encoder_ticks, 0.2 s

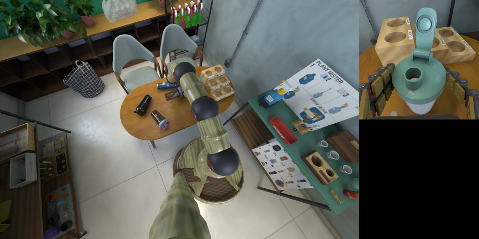R joints -15 70 14 63 -70 67 144, 757 -59 117, 17 -85 -49, -98 -19 -1, 92. Torso joints 213. Camera 37 187 1058, 35 -4 -93, -11 -99 0
1882,2844,2210,2760,1249,2814,3692,92,213

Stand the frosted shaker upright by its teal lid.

1882,2844,2210,2760,1249,2814,3692,106,213
